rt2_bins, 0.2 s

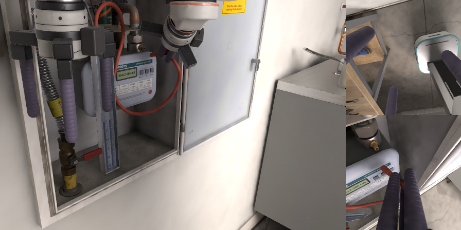R 655 -36 1075, 69 -45 -57, 0 -79 62, 10. L 527 307 1046, 0 0 -100, 0 -100 0, 116. Camera 126 522 1236, 61 -69 -39, -73 -68 4

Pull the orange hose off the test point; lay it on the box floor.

0 127 128 129 128 128 128 255 126 128 128 128 128 128 0
